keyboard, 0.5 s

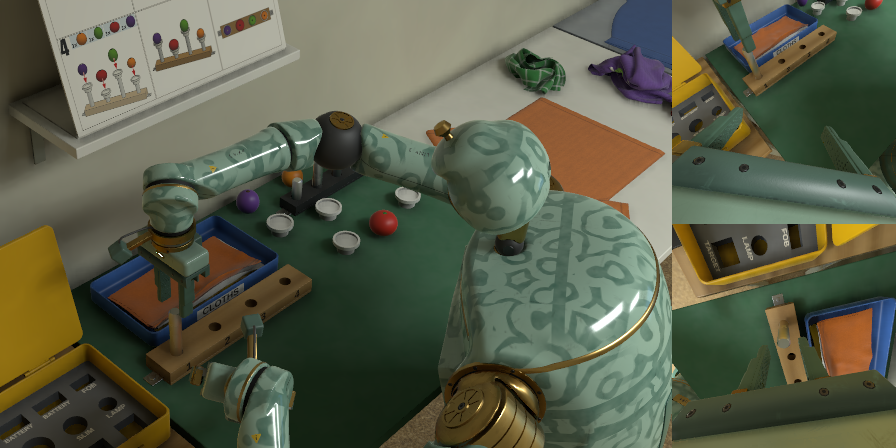R -174 1035 1143, 0 100 0, -74 0 67, 40. L -66 1038 977, -18 68 71, 97 26 -1, 110. Base. Camera 1172, 4 60 80, 100 -7 0

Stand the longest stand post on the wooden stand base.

R> d2 r5 w2
